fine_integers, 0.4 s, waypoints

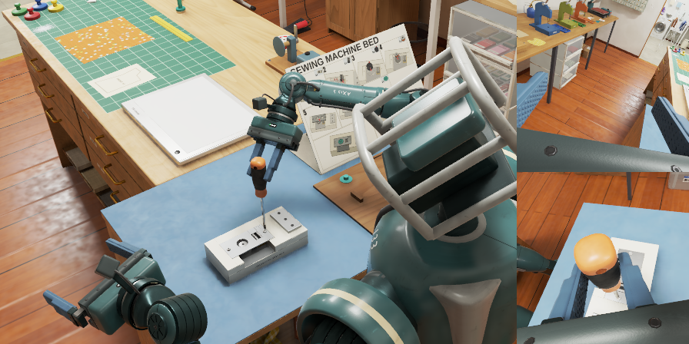R 522 -91 221, -16 77 -62, 98 20 -1, 33. L 398 415 404, 99 5 -17, 6 -100 7, 110. Base. Camera -286 704 1082, 57 -56 -60, -74 -67 -8
52215,-9139,22073,-14888,-18015,-7092,3260,39836,41485,40443,23816,1444,20185,11000,0,0,0

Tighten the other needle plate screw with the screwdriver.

52244,-9106,21190,-14894,-18016,-7089,0,39827,41477,40443,23812,1442,20185,11000,-5,-14,0
